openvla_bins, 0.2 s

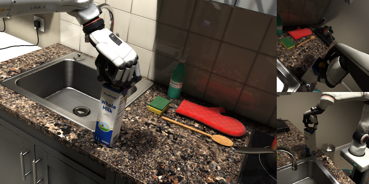R -71 -16 848, -15 84 51, 95 27 -16, 8, tips 24 45 153, 25 86 155, 9 64 89, -15 61 80, -31 59 73. Camera 1560, 15 -85 -51

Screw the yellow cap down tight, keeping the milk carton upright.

128 128 128 128 128 128 0 128 128 128 128 128 128 128 128 128 128 128 128 128 128 128
